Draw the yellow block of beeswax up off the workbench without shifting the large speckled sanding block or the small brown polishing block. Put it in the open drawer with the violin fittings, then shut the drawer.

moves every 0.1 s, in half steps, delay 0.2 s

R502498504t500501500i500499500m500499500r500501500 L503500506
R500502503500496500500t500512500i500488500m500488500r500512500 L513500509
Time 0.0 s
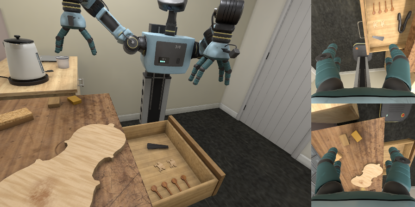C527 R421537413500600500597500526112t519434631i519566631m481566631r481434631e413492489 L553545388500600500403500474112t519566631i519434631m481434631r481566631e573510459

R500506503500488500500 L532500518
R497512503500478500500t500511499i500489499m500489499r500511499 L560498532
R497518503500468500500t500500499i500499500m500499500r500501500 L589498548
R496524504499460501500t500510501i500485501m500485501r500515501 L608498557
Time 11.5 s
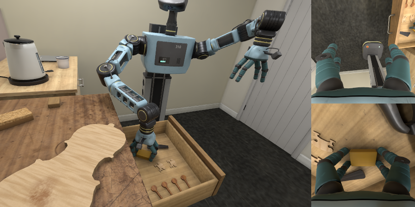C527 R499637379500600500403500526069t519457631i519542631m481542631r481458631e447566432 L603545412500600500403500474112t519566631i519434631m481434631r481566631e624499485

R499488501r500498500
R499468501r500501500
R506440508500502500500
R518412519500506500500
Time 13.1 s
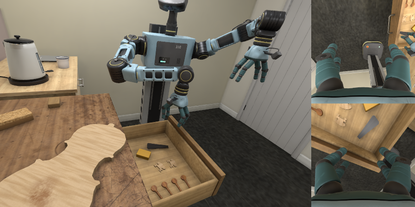C527 R535602407491599494427498568071t519456631i519544631m481544631r481456631e465555425 L603545412500600500403500474112t519566631i519434631m481434631r481566631e624499485

R592520578494542503500e598492514
R571548564494542503500
R537578542494536503500
R501596514496528502500
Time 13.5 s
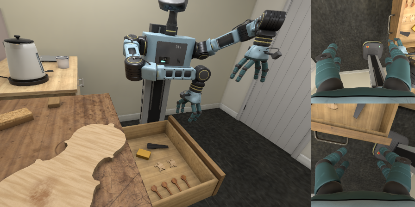C527 R551605420486599493448499585071t519456631i519544631m481544631r481456631e482553427 L604545412500600500403500474112t519566631i519434631m481434631r481566631e624499485

R470586494497518500500
R452554481497510500500
R447522479497504503500
R445506477495500509500
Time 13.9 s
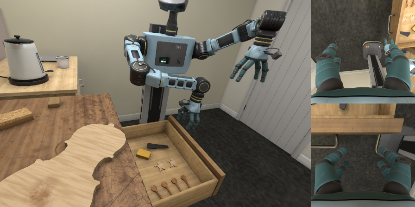C527 R549620421484598493460500592071t519456631i519544631m481544631r481456631e482559429 L603545412500600500403500474112t519566631i519434631m481434631r481566631e624499485

R436502475494498516500
R420504466488498525500
R396506454487498532500t500500501
R380506448485498535500
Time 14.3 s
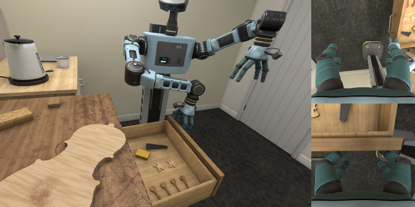C527 R541621417476597489460500592071t518456631i519543631m481544631r481456631e477559427 L605545412500600500403500474112t519566631i519434631m481434631r481566631e624499485

R377506445485498538500e465472488
R380506448484498539500t501501500e475456486
R383504448484498539500t501501500e480454487
R386504450485498538500i500501500e480462490
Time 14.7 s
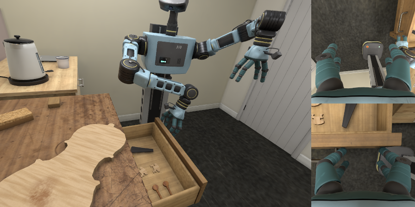C527 R521622409457588481460501592071t518456631i519543631m481544631r481456631e470555425 L603545412500600500403500474112t519566631i519434631m481434631r481566631e623499485

R384504449485498538500e483468492
R381504449485500538500e484472494
R381504449483500536500t502501500e481484497
R387504452485500535500
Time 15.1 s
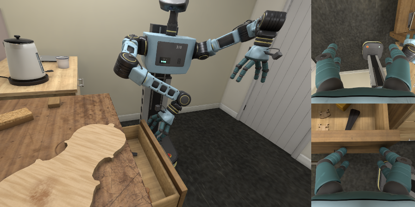C527 R503624401440575473460500592072t518456631i519544631m481544631r481456631e467549424 L604545412500600500403500474112t519566631i519434631m481434631r481566631e624499485

R397502455487500526500
R409500461
R420498466t502501500i500500501
R432496471
